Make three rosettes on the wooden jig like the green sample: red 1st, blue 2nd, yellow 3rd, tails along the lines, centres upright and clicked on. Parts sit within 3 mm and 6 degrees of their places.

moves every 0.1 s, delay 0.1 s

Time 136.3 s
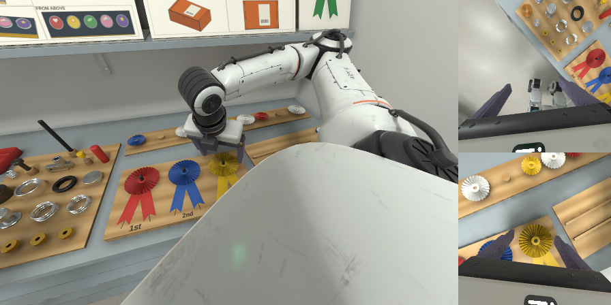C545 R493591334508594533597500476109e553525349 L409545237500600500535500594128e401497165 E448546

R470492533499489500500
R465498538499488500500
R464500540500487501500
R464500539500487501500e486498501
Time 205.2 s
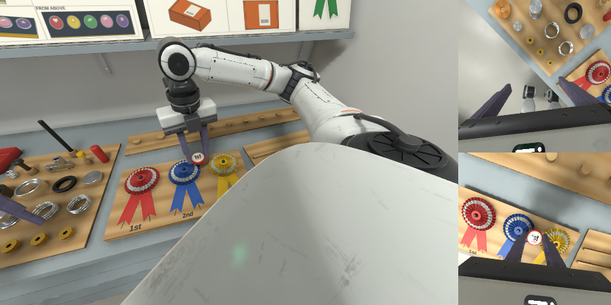C546 R473589326501600500589499546043e541541350 L406574258500600500535500594128e396506183 E448546

R448500484500504501500e450488493
R448500484500504501500e451491489
R451501485500503501500e454496486
R456503487501502502500e460497484
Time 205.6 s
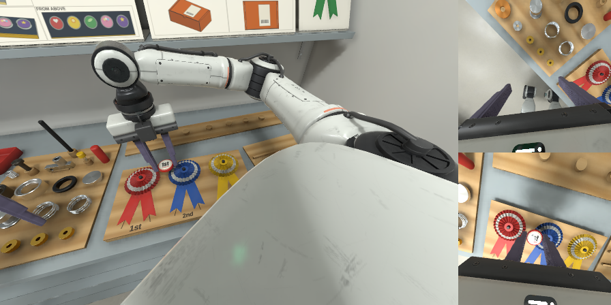C545 R450588319501600500592499540043e517536347 L406574258500600500535500594128e396506183 E448546

R466504490501502502500
R479505494
R489506498
R496505500
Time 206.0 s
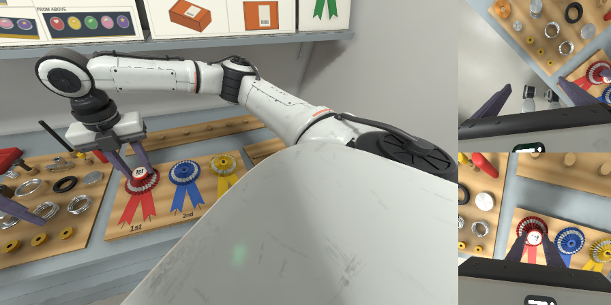C545 R435590314500600500593499537043e504536341 L406574258500600500535500594128e396506183 E448546

R499503500
R500502500500501500500
R500502501
hold
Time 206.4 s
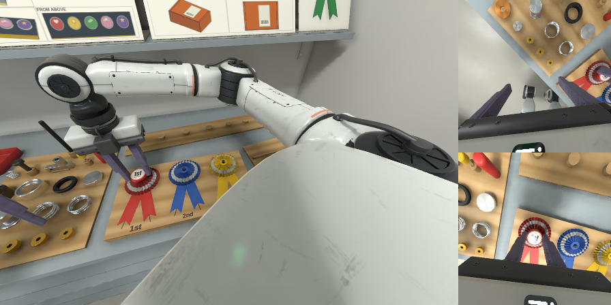C545 R434592313500600500593500537043e503537340 L406574258500600500535500594128e396506183 E448546

hold
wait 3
R500501500
R500502500500499500500
R501503501
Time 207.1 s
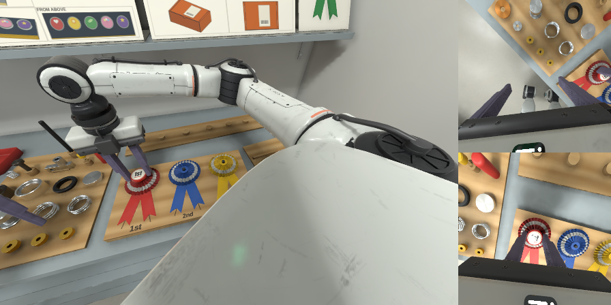C545 R434592314500600500593500537043e503537340 L406574258500600500535500594128e396506183 E448546

R501505501
R500506500
R499504499
hold
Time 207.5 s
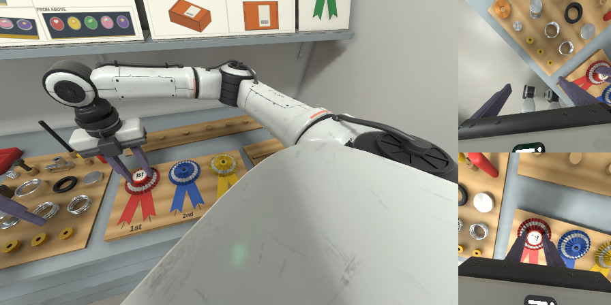C545 R434594314500600500593500538043e504538341 L406574258500600500535500594128e396506183 E448546

R500501500
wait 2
R500502500
R500505500
R500508500
R500510500
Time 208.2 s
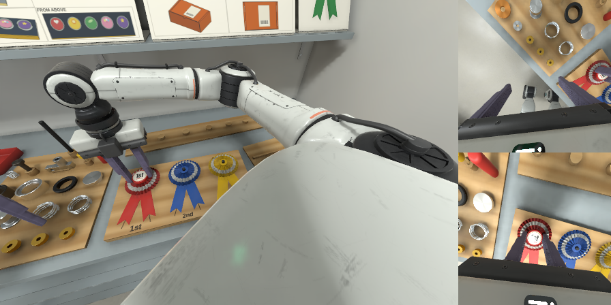C545 R434595314500600500593500538043e503539341 L406574258500600500535500594128e396506183 E448546

R500511500
R500512500
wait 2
R501509500
R501505500
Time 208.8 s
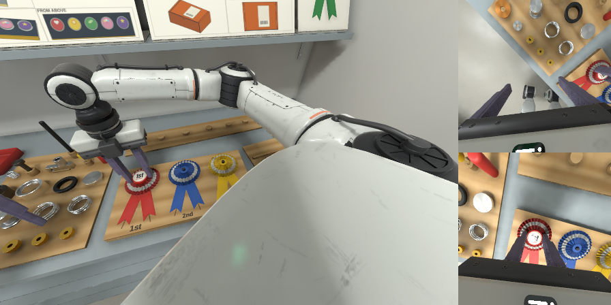C545 R434595314500600501593500538043e503539341 L406574258500600500535500594128e396506183 E448546

R501501500
R500499500
R500498500
hold
